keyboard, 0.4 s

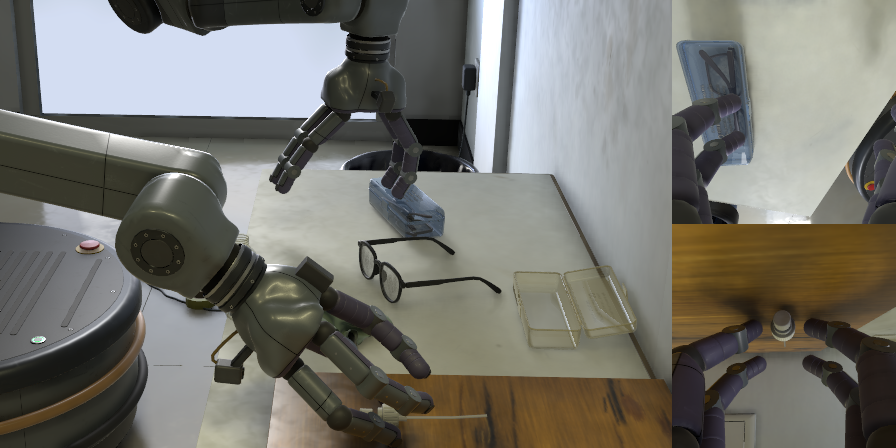R 67 533 903, 79 61 -2, 3 0 100, 42, tips 22 -31 176, 22 30 176, -22 30 176, -22 -30 176. L 37 523 1466, -5 100 -2, -95 -6 -29, 147, tips 22 112 163, 22 -53 176, -22 -54 175, -22 109 165. Camera 585, 1 37 93, 100 -1 0

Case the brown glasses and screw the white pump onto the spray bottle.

R> d1 x4 thumb 0 5 0 index 0 -4 0 middle 0 -4 0 ring 0 5 0 L> r1 x13 thumb 0 -21 11 index 0 6 0 middle 0 5 -1 ring 0 -26 11
